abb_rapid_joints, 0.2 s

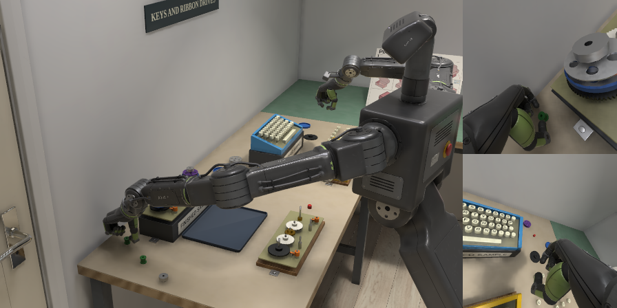R joints 106 76 -107 97 67 -60 48, 523 -458 998, 0 0 -100, 94 -33 0, 9, tips 17 30 106, 18 65 108, 6 43 74, -10 40 66, -22 39 59. L joints 74 53 -95 49 100 -33 -8, 619 485 833, 1 -1 -100, -100 0 -1, 17, tips 17 -25 106, 17 -69 108, 7 -44 74, -10 -40 66, -21 -39 60. Torso joints 426. Base. Camera -435 1281 1687, 58 -70 -41, -77 -64 0
T_ROB_R: MoveAbsJ [105.7,75.7,-107.1,97.0,66.8,-60.2,47.7], vmax, fine, tool0;
T_ROB_R: g_MoveTo 9.1;
T_ROB_R: Set_thumb [17.0,29.8,106.4];
T_ROB_R: Set_index [17.6,64.6,107.6];
T_ROB_R: Set_middle [5.8,43.4,74.3];
T_ROB_R: Set_ring [-10.1,39.9,66.2];
T_ROB_R: Set_little [-21.6,39.0,59.2];
T_ROB_L: MoveAbsJ [73.9,53.2,-94.6,49.1,100.4,-33.2,-8.1], vmax, fine, tool0;
T_ROB_L: g_MoveTo 16.7;
T_ROB_L: Set_thumb [17.5,-24.9,106.4];
T_ROB_L: Set_index [17.2,-69.2,108.2];
T_ROB_L: Set_middle [6.7,-44.0,73.6];
T_ROB_L: Set_ring [-9.9,-40.1,66.1];
T_ROB_L: Set_little [-21.1,-38.7,59.7];
Set_torso [426.0];
Set_base [0.0,0.0,0.0];

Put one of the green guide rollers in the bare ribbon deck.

T_ROB_R: g_MoveTo 9.2;
T_ROB_R: Set_index [17.7,65.0,107.7];
T_ROB_R: Set_middle [5.7,43.5,74.5];
T_ROB_R: Set_ring [-10.2,40.6,65.4];
T_ROB_R: Set_little [-20.8,39.5,58.8];
T_ROB_L: MoveAbsJ [73.6,53.1,-94.5,48.9,100.5,-33.1,-8.4], vmax, fine, tool0;
T_ROB_L: g_MoveTo 16.8;
T_ROB_L: Set_thumb [17.4,-24.8,106.4];
T_ROB_L: Set_index [17.2,-69.3,108.1];
T_ROB_L: Set_middle [6.7,-44.0,73.7];
T_ROB_L: Set_ring [-10.1,-40.1,65.3];
T_ROB_L: Set_little [-20.8,-38.6,59.8];
Set_base [-0.1,-0.1,0.0];
